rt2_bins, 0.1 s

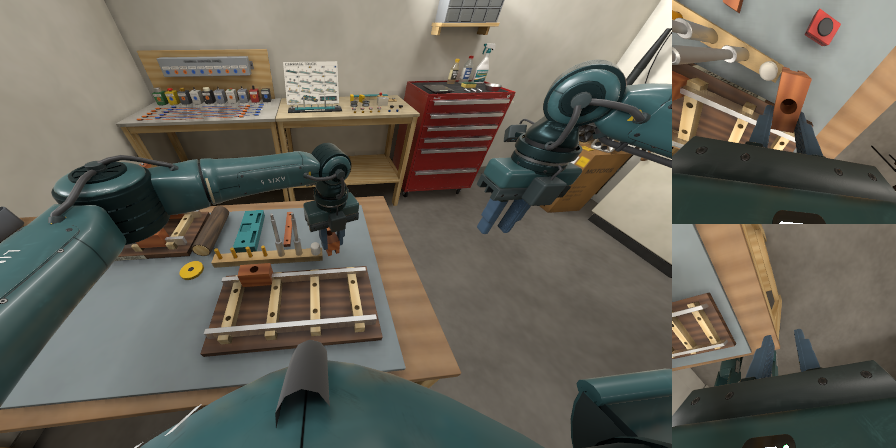R 378 -323 237, 0 0 -100, -2 -100 0, 30. L 488 -37 107, 1 -1 -100, 26 -96 1, 29. Base. Camera 112 -9 510, 73 -7 -67, -10 -100 0

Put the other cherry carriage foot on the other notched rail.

0 128 128 128 128 128 128 187 115 140 135 126 127 151 209 128 128 128
